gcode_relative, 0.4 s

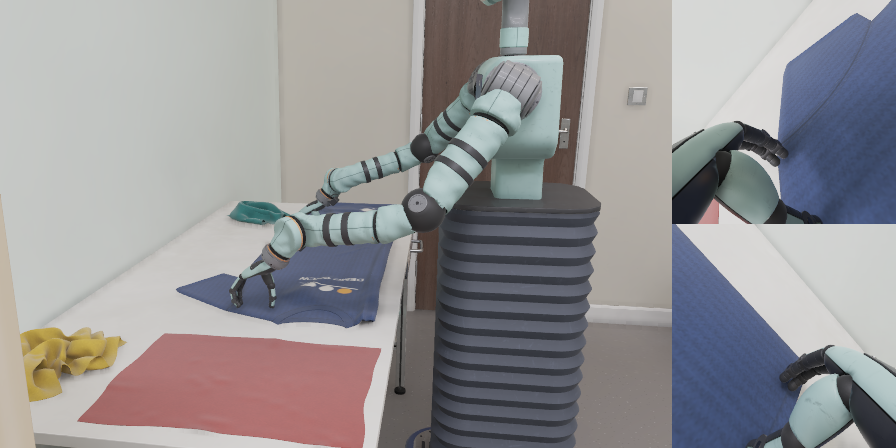R 567 -323 822, 0 1 -100, 100 -1 0, 62, tips 13 2 104, 18 77 105, 4 77 105. L 571 283 823, 0 0 -100, -100 1 0, 63, tips 13 -2 104, 18 -77 105, 4 -77 105. Base. Camera 186 1578 1359, 15 -96 -25, -99 -15 0

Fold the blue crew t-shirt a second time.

T1 G91 G1 X0.1 Y-0.7 Z-9.2 A0.0 B0.0 C0.0 S61.8
T2 G91 G1 X-0.2 Y-0.1 Z-9.5 A0.0 B0.0 C0.0 S63.1
